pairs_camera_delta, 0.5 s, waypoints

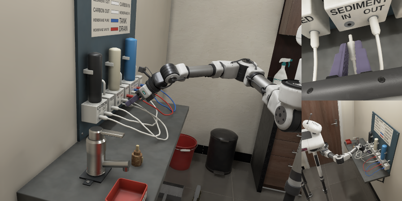R -94 10 1096, -76 53 37, 25 -28 93, 13. Camera 466, 7 -95 -31

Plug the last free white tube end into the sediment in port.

position x=-17 y=-5 z=+5 rotation rx=+0.0 ry=+0.1 rz=+0.0 grip=-13
